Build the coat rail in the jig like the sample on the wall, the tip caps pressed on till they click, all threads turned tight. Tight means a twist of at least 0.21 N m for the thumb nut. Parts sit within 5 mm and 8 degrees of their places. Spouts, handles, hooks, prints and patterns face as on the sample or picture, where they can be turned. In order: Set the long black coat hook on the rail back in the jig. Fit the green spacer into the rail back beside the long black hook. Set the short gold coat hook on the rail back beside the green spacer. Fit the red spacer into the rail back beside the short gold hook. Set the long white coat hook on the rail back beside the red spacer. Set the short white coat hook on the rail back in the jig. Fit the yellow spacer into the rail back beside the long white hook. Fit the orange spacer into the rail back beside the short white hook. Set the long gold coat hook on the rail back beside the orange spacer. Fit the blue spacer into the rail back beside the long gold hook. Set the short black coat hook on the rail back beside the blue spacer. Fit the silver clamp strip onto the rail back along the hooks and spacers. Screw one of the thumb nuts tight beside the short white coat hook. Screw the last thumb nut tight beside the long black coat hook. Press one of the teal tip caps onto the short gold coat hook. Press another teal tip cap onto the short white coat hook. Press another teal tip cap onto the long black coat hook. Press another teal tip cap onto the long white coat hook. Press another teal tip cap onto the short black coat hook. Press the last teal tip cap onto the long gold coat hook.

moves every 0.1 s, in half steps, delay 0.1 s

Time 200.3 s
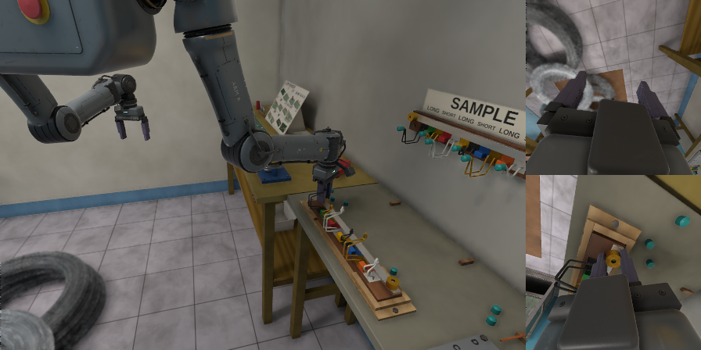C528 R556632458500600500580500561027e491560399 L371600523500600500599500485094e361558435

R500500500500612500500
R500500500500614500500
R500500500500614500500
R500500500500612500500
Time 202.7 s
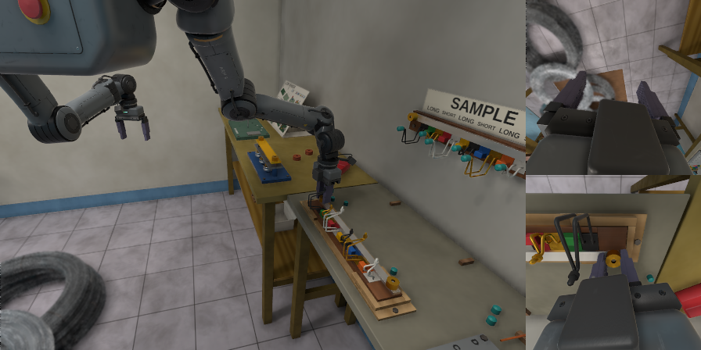C528 R556633458500600500478500598028e486540447 L371600523500600500599500485094e361558435

R500500500500588500500
R500500500500560500500
R503498499500526500500
hold
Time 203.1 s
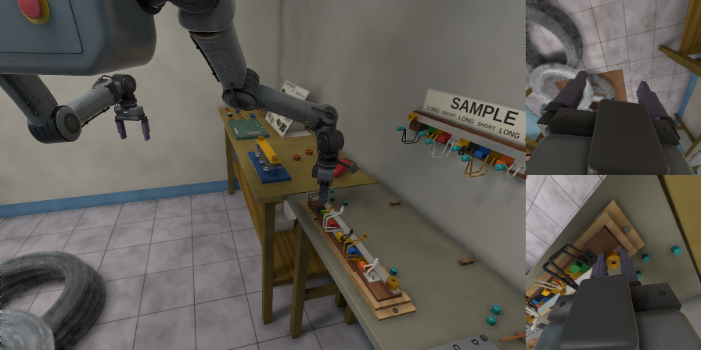C528 R556633458500600500533500594026e488536450 L371600523500600500599500485094e361558435

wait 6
R502498501500502500512
hold
hold
hold
hold
hold
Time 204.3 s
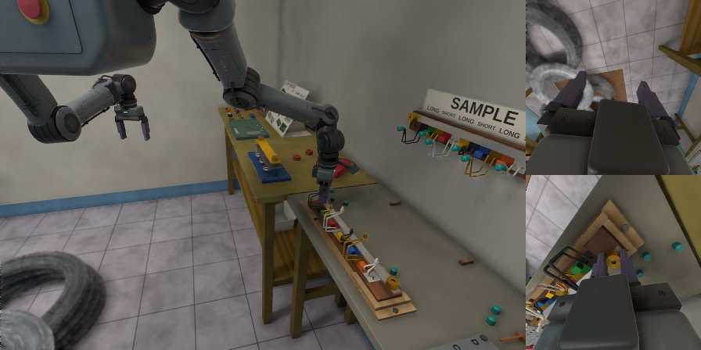C528 R556633458500600500534500594026e488536450 L371600523500600500599500485094e361558435

hold
hold
R498502499
R498502499
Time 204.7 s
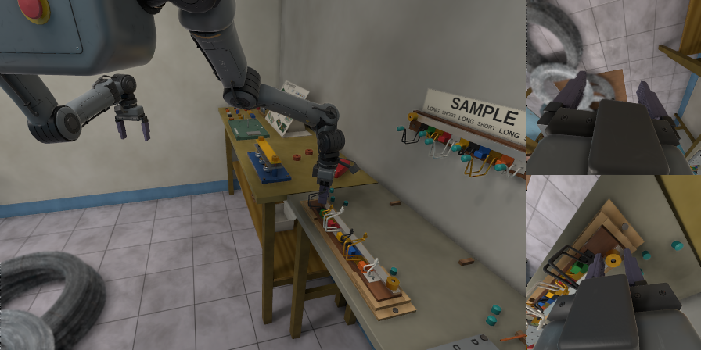C528 R556633458500600500534500594038e488536450 L371600523500600500599500485094e361558435

R498500499500494500500
R500500500500484500500
R500500500500464500500
R500498500501442498500
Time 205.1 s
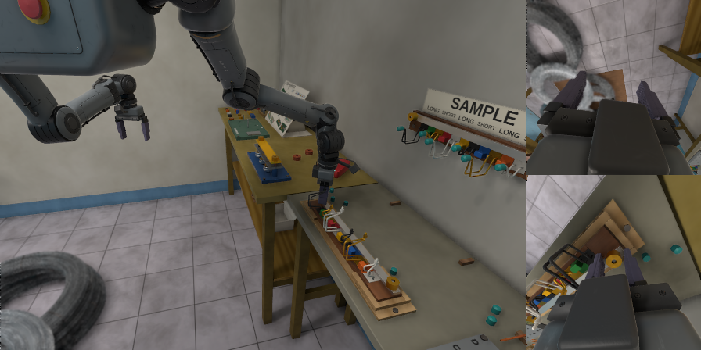C528 R556633458500600500521500598038e487537450 L371600523500600500599500485094e361558435

R500498500500420500500e489526476
R500498500500404500500
R501496498500394500500
R500496500500390500500
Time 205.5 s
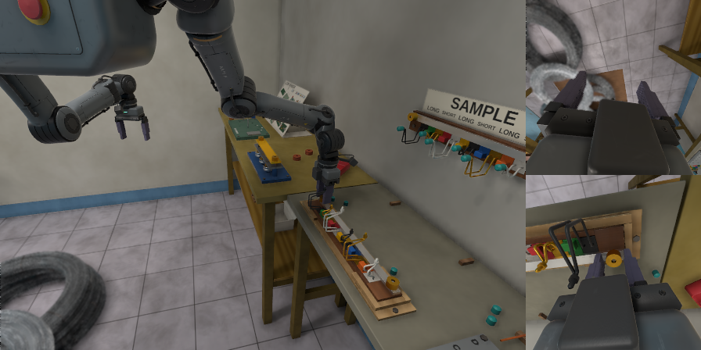C528 R556632458500600500452500588038e485542444 L371600523500600500599500485094e361558435

R500498500500388500500e496530459
R500498500500388500500
R500498500500388500500
R500496500502388501500
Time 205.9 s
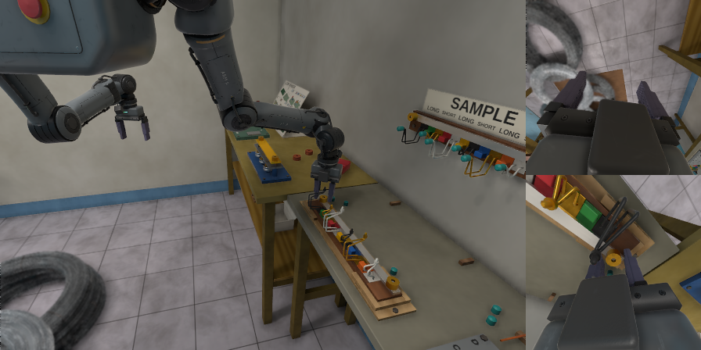C528 R556631458500600500402500521038e485549435 L371600523500600500599500485094e361557435

R500496500500388500500e504530447
R501496498500388500500
R501496498500388500500
R500498500500390500500
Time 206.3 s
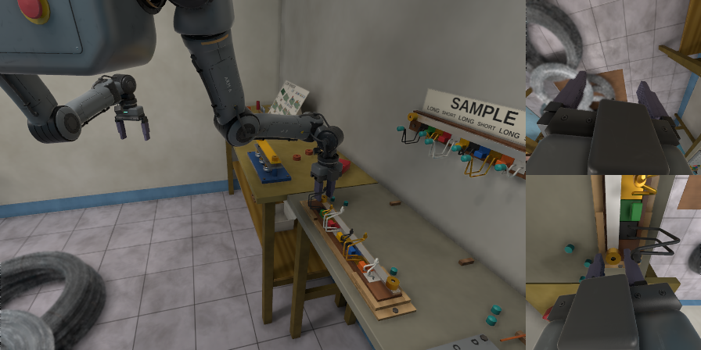C528 R556630458500600500420500440038e486555423 L371600523500600500599500485094e361558435

R499498502502390501500
R500496500501390503500
R500496500500388500500
R502496501500390500500
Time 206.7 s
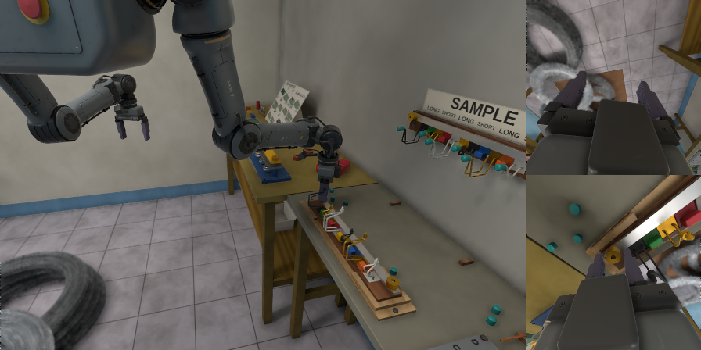C528 R556630458500600499493500400038e486559411 L371600523500600500599500485094e361558435

R500496500502390501500
R502496501502390501500
R500498500500398500500
R500498500500410500500
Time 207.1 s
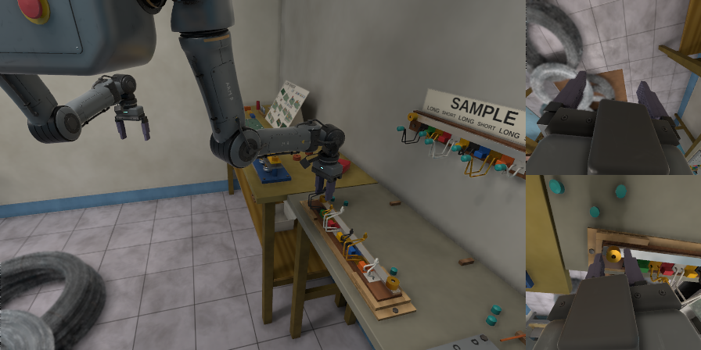C528 R556629458500600499569500428038e486560404 L371600523500600500599500485094e361558435

R500498500502426501489
R500498500502446501500
R503498505500468500500
R507494511
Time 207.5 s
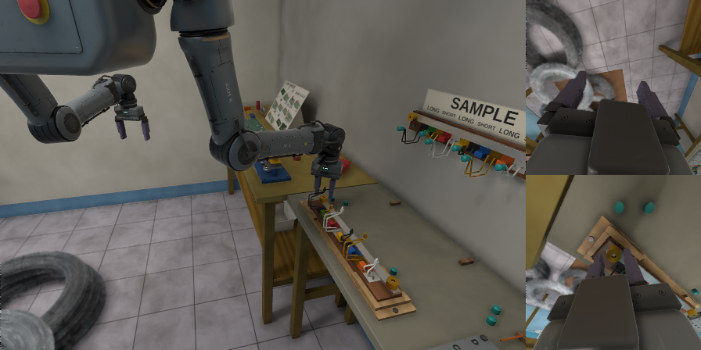C528 R556629459500600500593500463034e487560403 L371600523500600500599500485094e361558435

R521494525502506501500
R538500547503520499500
R547510557501524498500
R547526550500518500500
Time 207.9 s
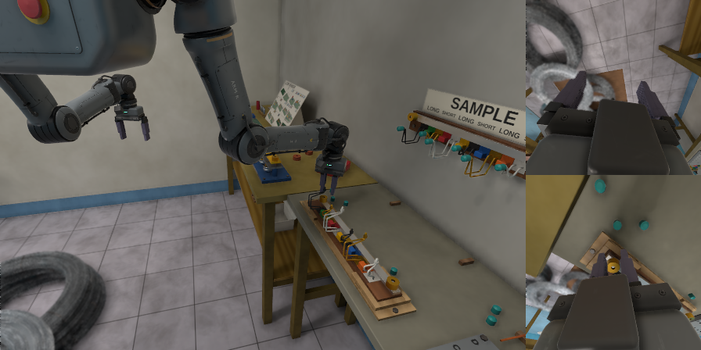C528 R563629467500600501589500454027e494557411 L371600523500600500599500485094e361558435

R535534534499512502500
R518530516
R506520506
hold
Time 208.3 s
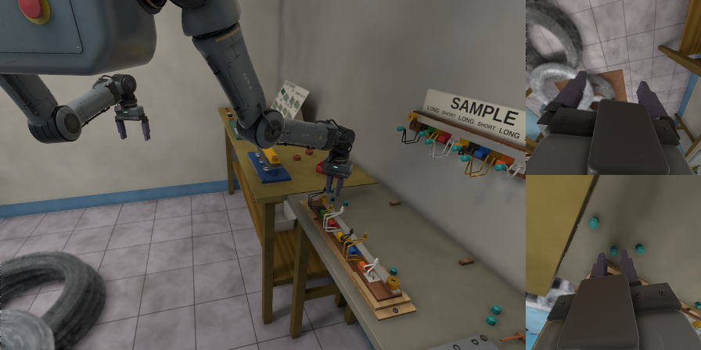C528 R568635472499600500586501449027e501552419 L371600523500600500599500485094e361558435

hold
hold
hold
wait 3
R498514499498502499500
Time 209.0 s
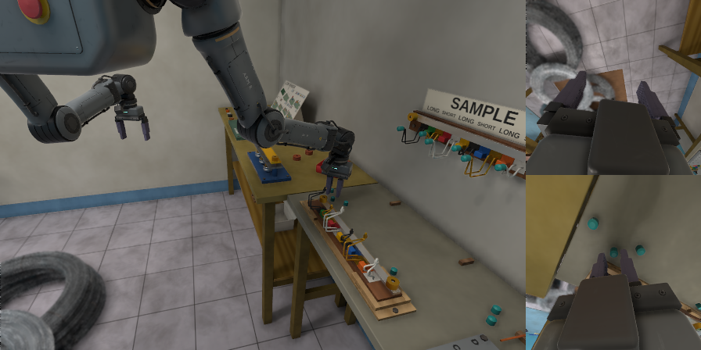C528 R568635472500600500586500449027e501553419 L371600523500600500599500485094e361558435

R499526497
R501526498
R501522498501500498473
R500514500
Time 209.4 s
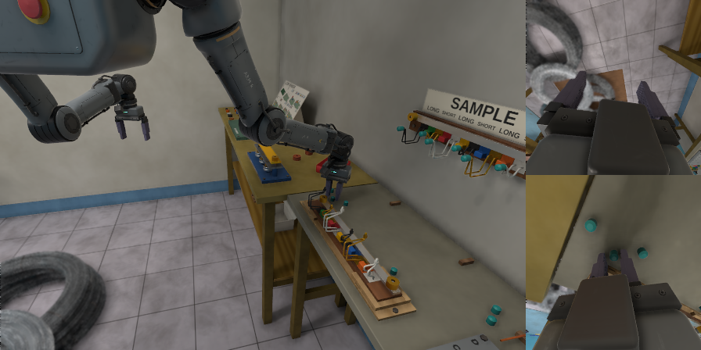C528 R568640472500600499586500448027e503551420 L371600523500600500599500485094e361558435

hold
hold
hold
hold
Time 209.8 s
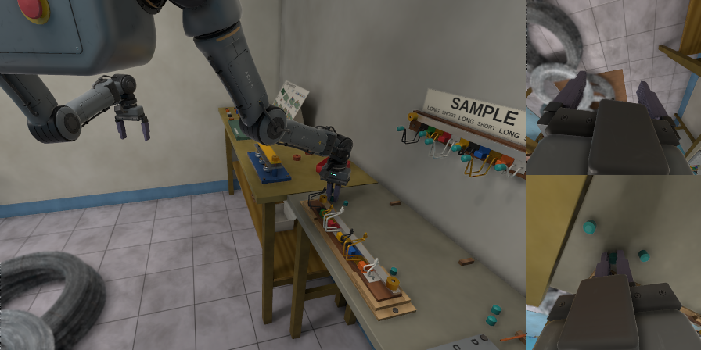C528 R568641472501600500586499448015e503551420 L371600523500600500599500485094e361558435

R498498499
R500486500
R499470496
R501450477502500501500
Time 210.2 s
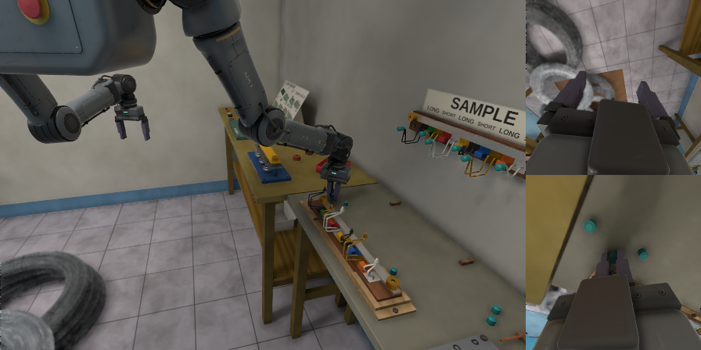C528 R568638472501600500586499448015e501553419 L371600523500600500599500485094e361558435

R500436452504500499500
R500440418506500495500
R495450394506500495500
R480458383
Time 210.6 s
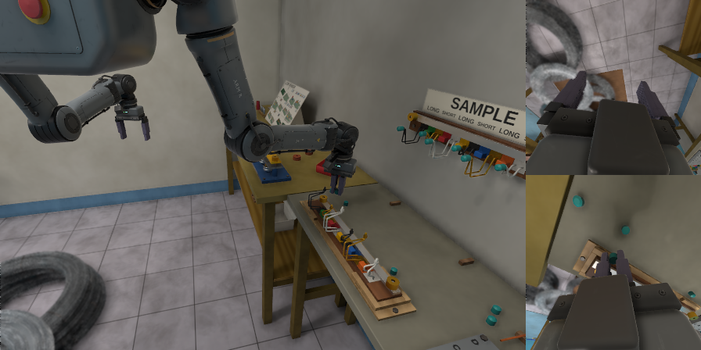C528 R568625455503600504586499448015e490559405 L371600523500600500599500485094e361558435

R467462389
R456472411495500503500
R453482435492500506500
R464494460
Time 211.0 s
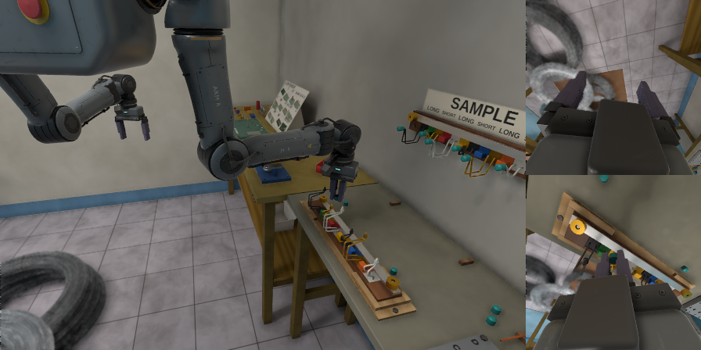C528 R559619436502600502585499448015e478562392 L371600523500600500599500485094e361558435

R480502477497500503500
R491504489
hold
hold
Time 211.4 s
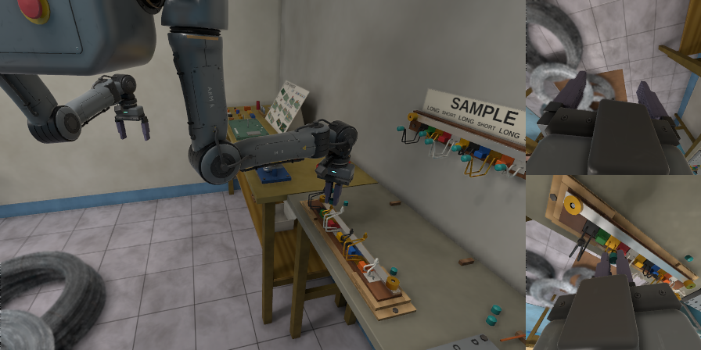C528 R556619433500600500586500448015e476562390 L371600523500600500599500485094e361558435

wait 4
R500506500498500499500
R500512500
R501514498
R500514500
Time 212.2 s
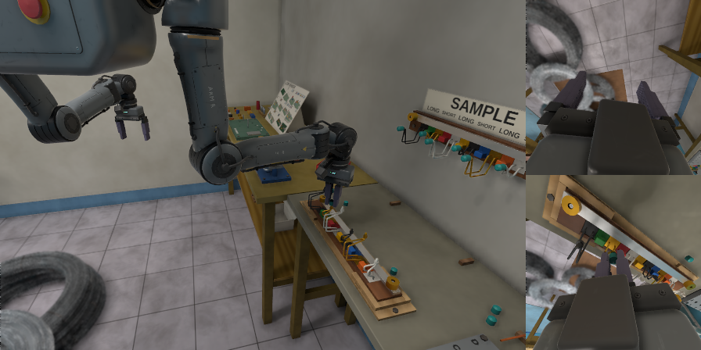C528 R556621432501600499585499448015e477562390 L371600523500600500599500485094e361558435

R496516499
R497516497
R493518496
R491522495500500500500
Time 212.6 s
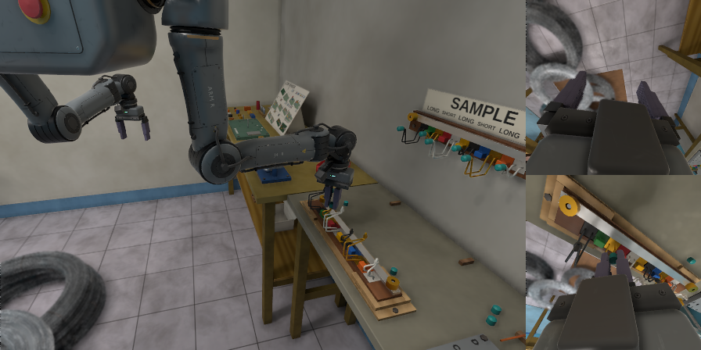C528 R556622433501600500586499448015e476562390 L371600523500600500599500485094e361557435

R491524495
hold
R491518495
hold
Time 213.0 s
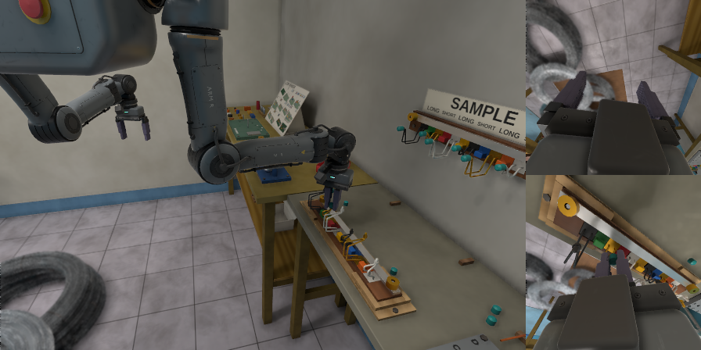C528 R556623432502600500586499448015e475562390 L372600523500600500599500485094e361558435

hold
R494512498
R496506499
R498502499
R500498500
R502496501
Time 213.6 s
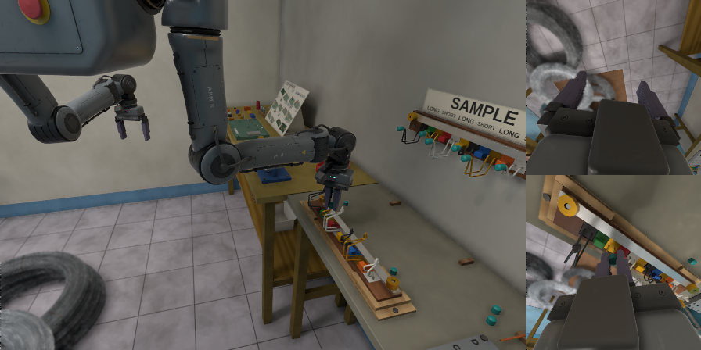C528 R556623432501600500586499448015e476562390 L371600523500600500599500485094e361558435

hold
hold
R502496501500500500511
hold
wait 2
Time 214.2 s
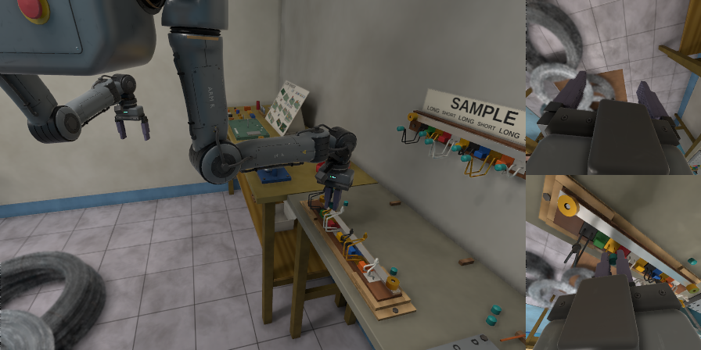C528 R557623432500600500586500448019e477562391 L371600523500600500599500485094e361558435

R498500499
hold
R498500499
R500490500
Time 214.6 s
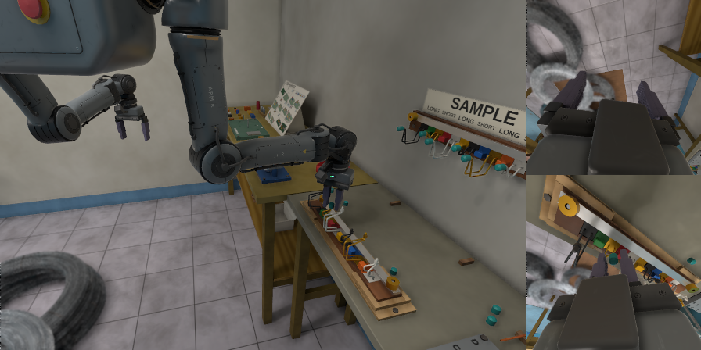C528 R556623432501600500586499448026e476562391 L371600523500600500599500485094e361558435

R502478501
R509474497501504498500
R518474489501512498500
R539474476501522498500
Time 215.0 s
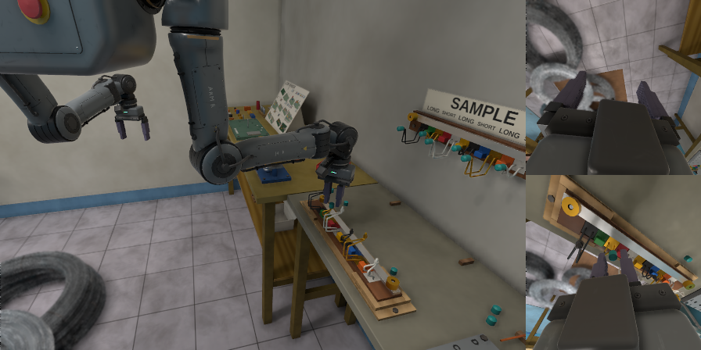C528 R558618432501600500584499446026e477562390 L371600523500600500599500485094e361558435

R557476463503532497500
R568482444503536497500
R569492427501536498500
R563504413500530500500
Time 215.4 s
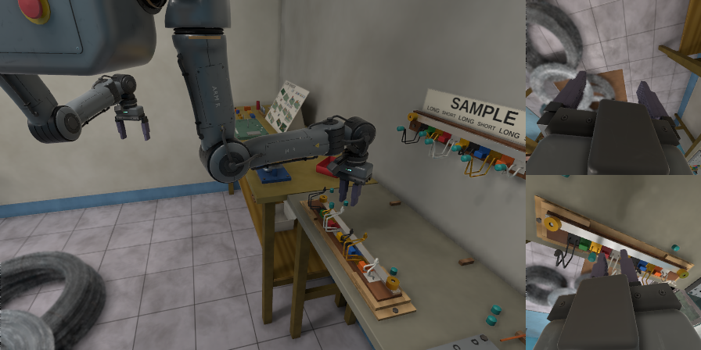C528 R570614422503600501569498428026e485562392 L371600523500600500599500485094e361558435

R556514402499522502500
R547524397499518502500
R542530398499516502500
R538544405499514502500
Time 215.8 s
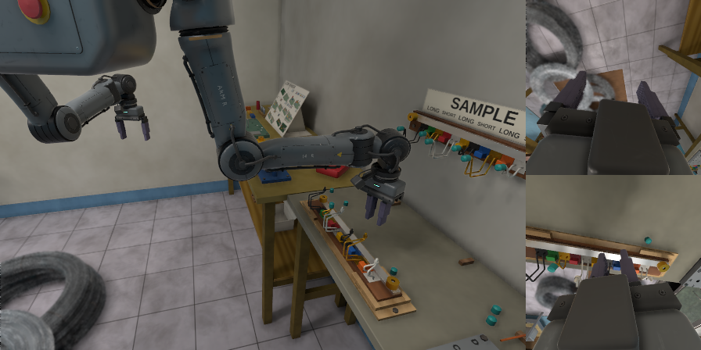C528 R582618400502600501555500417026e492560392 L371600523500600500599500485094e361558435

R534554418497512501500
R522560444497508501500
R513558466
R505546485
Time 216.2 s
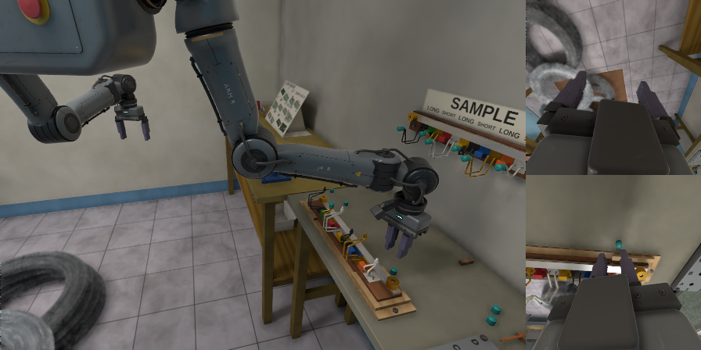C528 R588630385500600500549500413026e500558391 L371600523500600500599500485094e361558435

R501528496
R500512500
hold
R500500500
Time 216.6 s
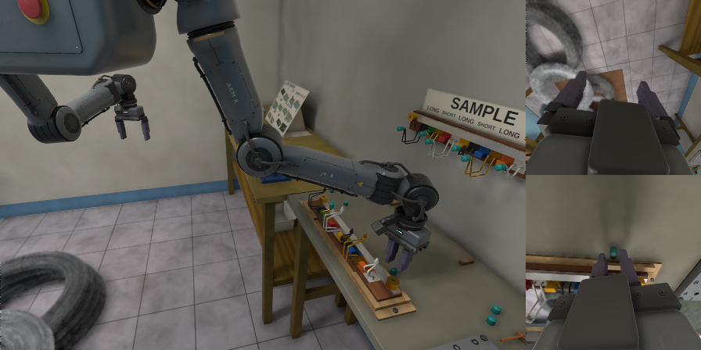C528 R589635383500600500549500413026e501558391 L371600523500600500599500485094e361558435

hold
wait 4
R500514500499502502500
R500528500
R501530503
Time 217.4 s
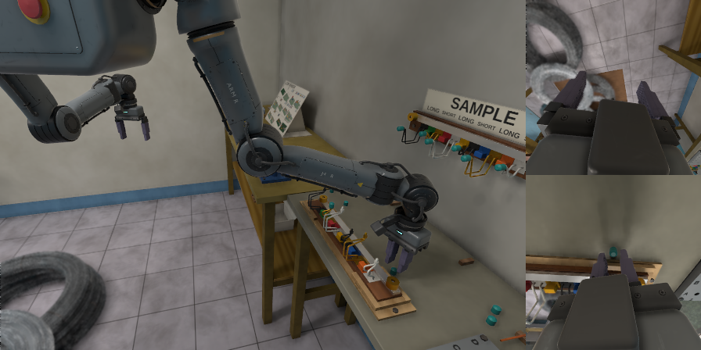C528 R589637383499600500548500412026e503557391 L371600523500600500599500485094e361558435

R499524502
R500514500
hold
hold
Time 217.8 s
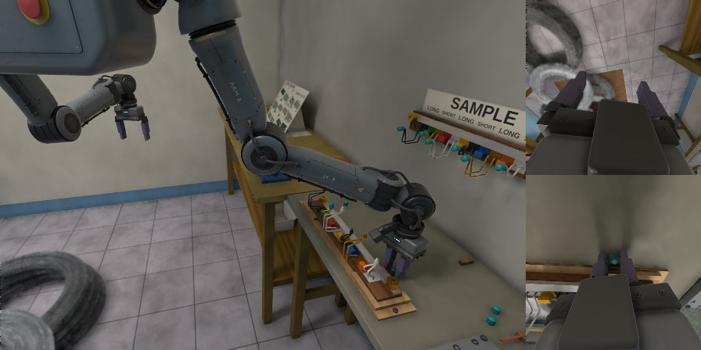C528 R589641384500600500548500412026e504557391 L371600523500600500599500485094e361558435

R500500500500500500474
hold
hold
hold
hold
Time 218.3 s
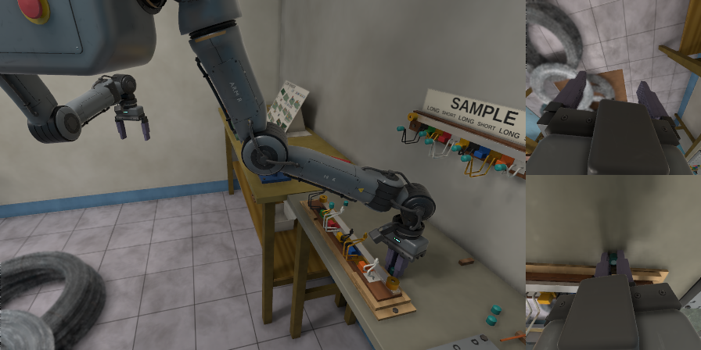C528 R589641384500600500548500412015e504557391 L371600523500600500599500485094e361558435

hold
R500498500
R500484500
R498466499
R493440496
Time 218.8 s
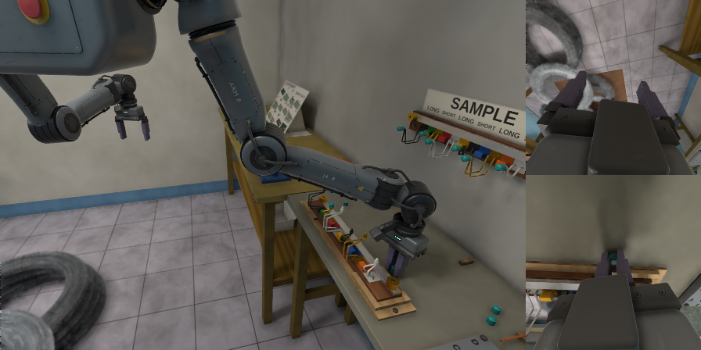C528 R589638384500600499548500412015e502558391 L371600523500600500599500485094e361558435

R483422493501500498500
R465426485
R444442476
R434458469
